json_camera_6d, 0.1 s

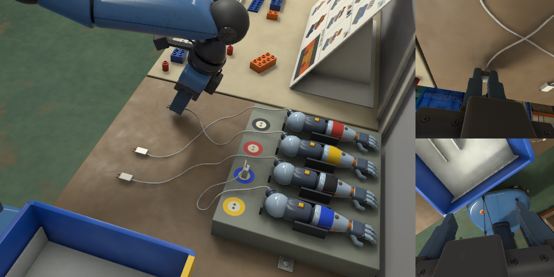R -293 100 445, -5 70 71, -66 52 -55, 94. L -59 -72 829, -41 55 73, -30 67 -68, 13. Camera 576, 5 -70 -71
{"right": {"position": [-0.293, 0.100, 0.445], "rotation": [0.752, 0.494, -0.435, -0.657, 0.516, -0.550], "gripper": 0.094}, "left": {"position": [-0.059, -0.072, 0.829], "rotation": [0.861, 0.495, 0.114, -0.297, 0.673, -0.677], "gripper": 0.013}}

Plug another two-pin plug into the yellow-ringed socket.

{"right": {"position": [-0.293, 0.100, 0.445], "rotation": [0.752, 0.493, -0.436, -0.657, 0.516, -0.549], "gripper": 0.094}, "left": {"position": [-0.052, -0.069, 0.790], "rotation": [0.924, 0.382, -0.026, -0.297, 0.670, -0.680], "gripper": 0.000}}
